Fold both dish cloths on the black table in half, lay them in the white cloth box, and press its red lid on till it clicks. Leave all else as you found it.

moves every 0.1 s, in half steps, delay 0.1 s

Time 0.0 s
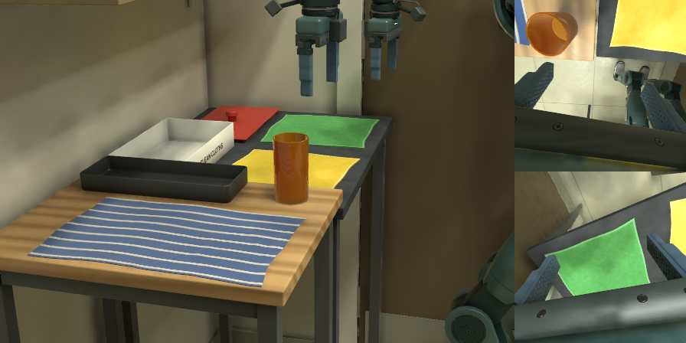C519 R570597688501600500455501410110e620492713 L525580589499600500544500590110e577521534

hold
B500502499
B499507497
B498513495
B497520493
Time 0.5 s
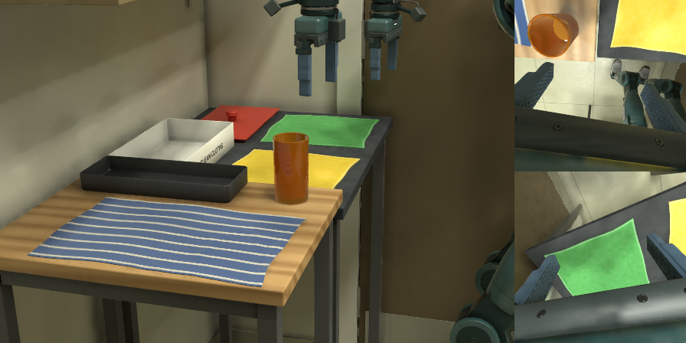C519 R570597687501600500455500411110e620492712 L524580588499600500544500590110e577521534

B496525491
B496530489
B496532488
B496533487
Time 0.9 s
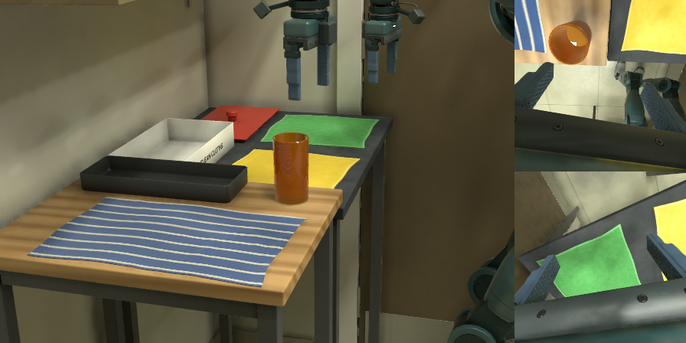C519 R568597678501600500452500412110e619492703 L519580581499600500547500588110e570521526

B495533487
B495532488
B496529490
B497526491
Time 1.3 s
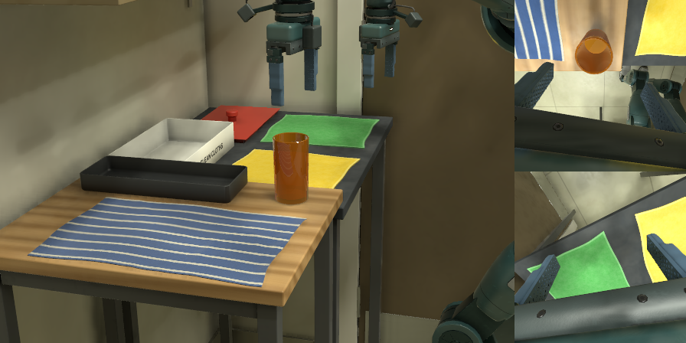C519 R565597668501600500449501414110e616492690 L513580572499600500550500586110e561521516

B497521492
B498515494
B499508497
hold
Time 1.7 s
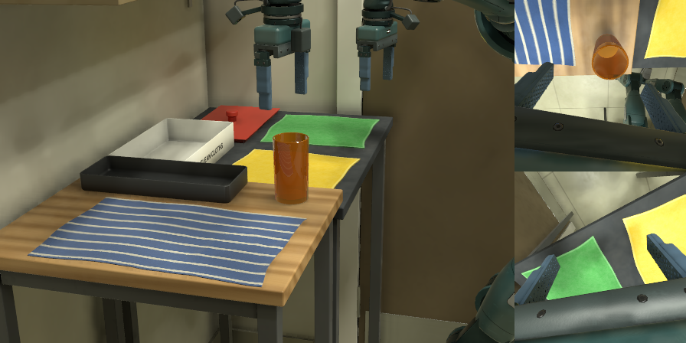C519 R562597662501600500447501415110e615492682 L508580567499600501552500585110e555521509

hold
hold
hold
hold
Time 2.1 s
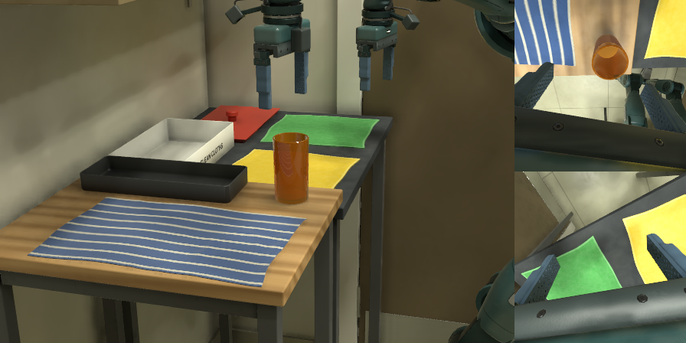C519 R562597662501600500447501415110e614492682 L508580568499600500552500585110e555521509

R499502496498502500500 L497502495495500503500
R496502491495504503496e500508516 L494504485487500507496
R491504482489508507500e501514529 L489508474476502512500
R489506474485512508494e500518535 L483510465467504518495
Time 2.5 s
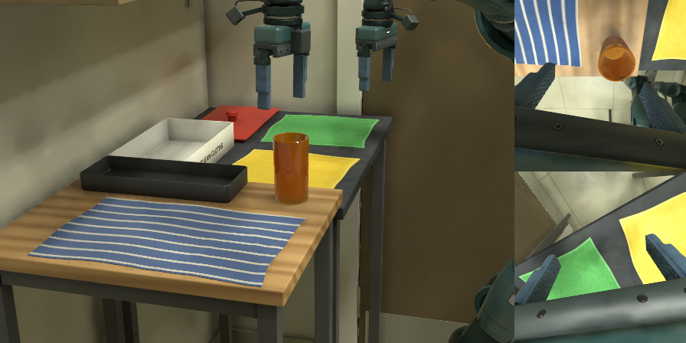C519 R562598660499600498445497416106e614493683 L507581565496600494552508585106e555521509

R485506465478516510500e500524543 L477504456459506525500
R479504456472522513493e502524541 L471492449452510532493
R475502450468528514500 L468476452451514537500
R477498448464530513492 L467460459454518538492
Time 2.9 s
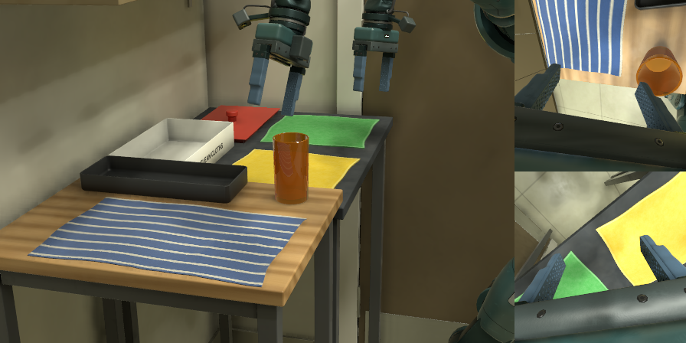C519 R558599652489598481435478427095e614497691 L502581556474589463551545573095e554515512

R474494447462536513500 L471446464457522535500
R473490449460540512492 L478438468463524532492
R472484451457542509500 L490434467469524524500
R472480460456544507491 L502434465473520517490
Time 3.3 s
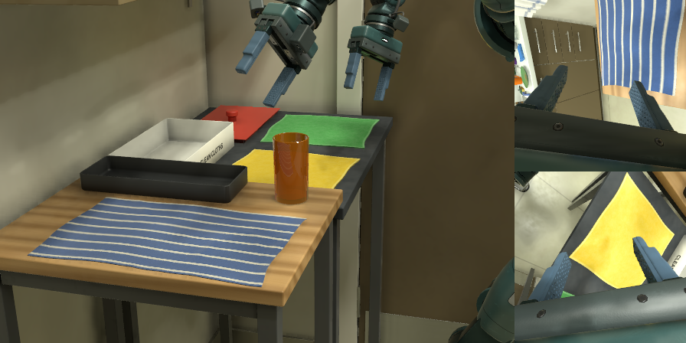C519 R552597640472587459421454458079e615501696 L496568548446565446545576546079e556510514

R471478468458548504500 L512440458482514511500
R471478476457548500490 L523448451489508505490
R474480486460546497500 L533460449498504499500e562512450
R478482495466542496490 L538472452505500495491e576480465
